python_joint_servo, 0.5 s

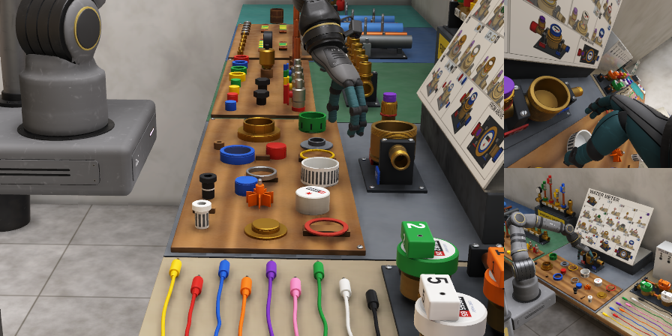R joints -67 48 -71 108 14 42 66, 493 -20 913, 0 0 -100, 37 -93 0, 66, tips 12 0 105, 20 79 105, 6 79 105. Torso joints 531. Base. Camera 389 -1261 1264, -3 95 -32, 100 3 0
arm.servo_j([-1.163, 0.846, -1.244, 1.892, 0.248, 0.725, 1.159])
arm.gripper.move(0.066)
arm.move_thumb(0.012, 0.000, 0.105)
arm.move_index(0.020, 0.079, 0.105)
arm.move_middle(0.006, 0.079, 0.105)
torso.move(0.531)
base.move(0.000, 0.000, 0.000)

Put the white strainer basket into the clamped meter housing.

arm.servo_j([-1.173, 0.739, -1.232, 2.143, 0.219, 0.438, 1.013])
arm.move_thumb(0.012, 0.000, 0.104)
